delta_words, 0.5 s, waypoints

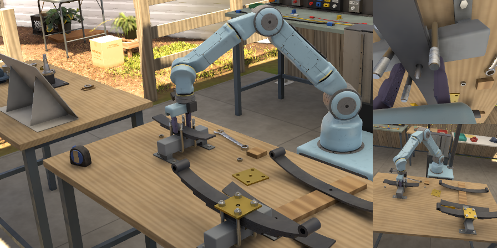R -47 728 1808, 0 100 -1, 78 1 63, 48. Camera 824, -3 37 93, 100 7 0

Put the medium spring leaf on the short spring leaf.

R right 1 up 14 away 2 ccw 1 open 4
